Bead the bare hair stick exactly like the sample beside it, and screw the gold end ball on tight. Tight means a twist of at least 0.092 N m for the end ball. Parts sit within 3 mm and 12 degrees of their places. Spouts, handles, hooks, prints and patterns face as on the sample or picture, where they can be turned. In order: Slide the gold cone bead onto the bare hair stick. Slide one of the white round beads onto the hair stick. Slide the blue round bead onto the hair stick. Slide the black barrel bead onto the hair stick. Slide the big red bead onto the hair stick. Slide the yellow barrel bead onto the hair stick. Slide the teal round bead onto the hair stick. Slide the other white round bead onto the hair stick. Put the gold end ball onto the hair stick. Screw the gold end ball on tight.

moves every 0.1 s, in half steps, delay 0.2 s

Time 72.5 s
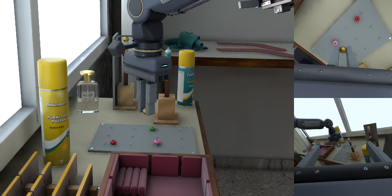C517 R577516546416507447451528582110e635441546 L503572467500600500431500572016e557483419

L513458537500462500500
L513458537500462500500
L513460537500464500500
L513460537502462500500
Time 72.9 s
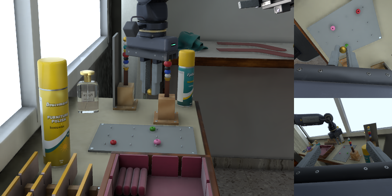C517 R577516546416507447451528582110e635441546 L505564474500600499416500554016e559479423

L513462537502462500500
L515464537500464500500
L513462537500464500500e506494526
L513460539500462500500e506496524
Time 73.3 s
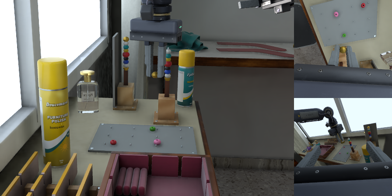C517 R577516546416507447451528582110e635441546 L508555483500600500403500526016e562476430

L513462541500462500500
L515464543500462500500
L515464547500462500500
L515464549500464500500
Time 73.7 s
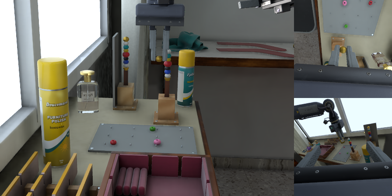C517 R577516546416507447451528582110e635440547 L510547492500600500400500498016e563474437

L518468555500466500500
L518472559500466502500
L516486551500474502500
L513496539500482500500
